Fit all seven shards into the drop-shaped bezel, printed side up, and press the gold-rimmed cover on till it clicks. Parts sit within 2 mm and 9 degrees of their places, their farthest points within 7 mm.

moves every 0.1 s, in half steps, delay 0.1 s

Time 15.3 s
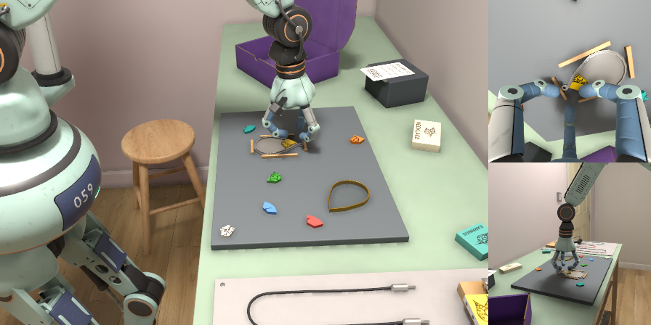C535 R526629458512599501448506585033t500475633i521512633m479512633e465501440

R594494503513546484500
R596500502512546492500
R592506502507544503500
R578510503504538512500
R563514504501530520500
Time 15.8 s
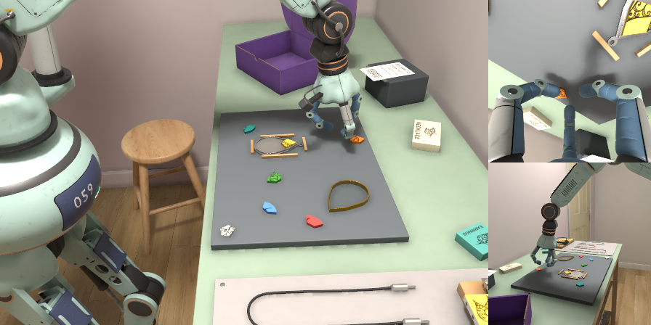C535 R550629459515599502487500599033t500476633i521512633m479512633e474516440

R540514503500518522500
R521510502499508519500
R508504501497502512500
R502502501498500506500
hold
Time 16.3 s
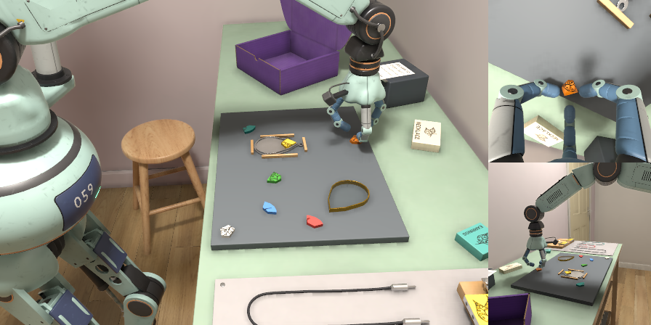C535 R556632459500600500496500600033t500476633i521512633m479512633e480531441

hold
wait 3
R500506500
R501512498
R503518499
R502520501
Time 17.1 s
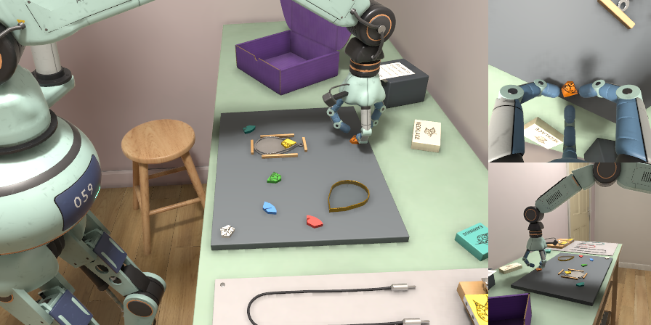C535 R556633459500600499496501600033t500476633i521512633m478512633e481533441

R500520500
R500516500
R500512500
R500510500
hold
